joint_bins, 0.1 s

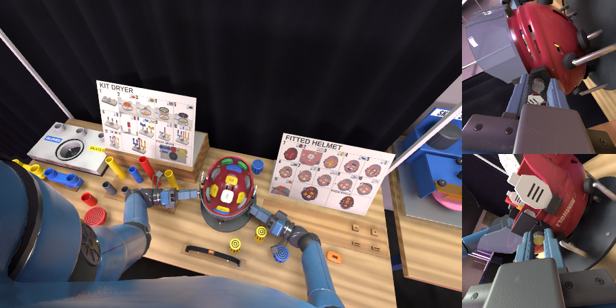R joints -3 -1 55 102 -69 -79, 424 6 126, 35 93 -6, 60 -28 -75, 18. L joints 43 13 40 74 -103 106, 425 249 141, 38 -92 -7, 50 27 -82, 30. Torso joints 837. Base. Head 14 56. Camera 99 18 971, 54 14 -83, 25 -97 0

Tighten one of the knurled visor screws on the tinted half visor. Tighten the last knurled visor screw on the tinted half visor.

128 128 128 128 128 128 0 128 128 128 128 128 128 4 128 128 128 128 128 128
